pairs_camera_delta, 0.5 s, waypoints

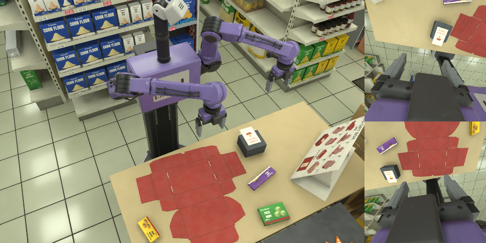R 116 30 1205, 1 64 77, -92 32 -25, 94. L 458 -171 1404, 1 64 77, -91 32 -25, 94. Base. Camera 2181, -1 -64 -77

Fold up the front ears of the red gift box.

R: position x=+2 y=-2 z=+1 rotation rx=-0.1 ry=+0.0 rz=+0.0 | L: position x=+1 y=-3 z=+1 rotation rx=-0.2 ry=+0.0 rz=+0.0 | base forward=+12 left=+0 turn_left=-3.5
